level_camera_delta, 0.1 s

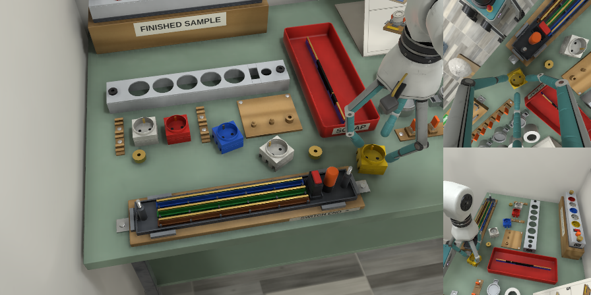R 252 582 436, 0 100 0, -41 0 91, 45, tips 0 -30 199, 25 14 200, -25 14 200. Camera 645, -2 80 59, 100 2 0

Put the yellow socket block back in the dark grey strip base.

R501512500500500500512t500494500i506504500m495503500
